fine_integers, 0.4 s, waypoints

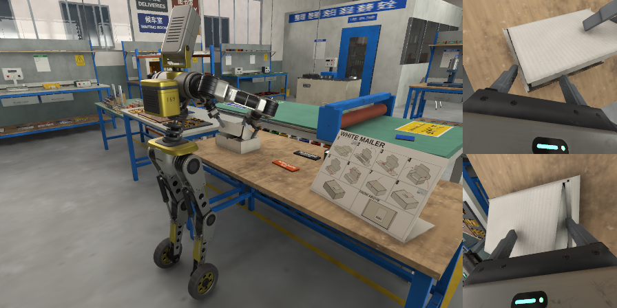R 486 -92 124, 7 53 -85, -11 -84 -53, 99. L 442 92 147, 36 -36 -86, -62 -78 7, 85. Base. Camera -779 -1121 576, 69 64 -35, 68 -74 -1
48615,-9157,12414,-25784,1624,-515,9900,44206,9198,14723,26698,-8992,7014,8454,0,0,0

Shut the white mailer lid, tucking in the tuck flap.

48551,-8470,10612,-27825,1727,-336,9980,43845,9397,11927,26776,-8859,7074,8430,10,-5,-3
